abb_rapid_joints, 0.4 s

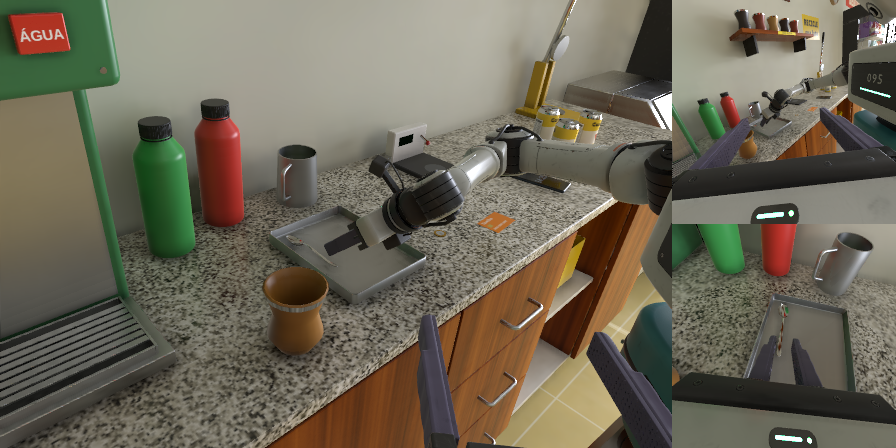R joints 64 58 -70 120 -150 100 93, 528 -368 54, 56 -47 -69, -64 -77 0, 28. L joints 28 30 6 118 -63 85 -35, 374 103 277, -1 -100 -7, -100 1 -2, 128. Torso joints 361. Camera 515 396 549, 2 -86 -51, -100 -6 5
T_ROB_R: MoveAbsJ [64.3,58.0,-70.4,120.1,-149.6,99.9,93.0], vmax, fine, tool0;
T_ROB_R: g_MoveTo 28.3;
T_ROB_L: MoveAbsJ [28.3,29.5,6.3,118.3,-62.9,85.0,-35.0], vmax, fine, tool0;
T_ROB_L: g_MoveTo 128.0;
Set_torso [360.6];

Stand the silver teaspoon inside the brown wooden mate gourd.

T_ROB_R: MoveAbsJ [61.6,57.8,-71.8,115.5,-152.9,93.3,91.9], vmax, fine, tool0;
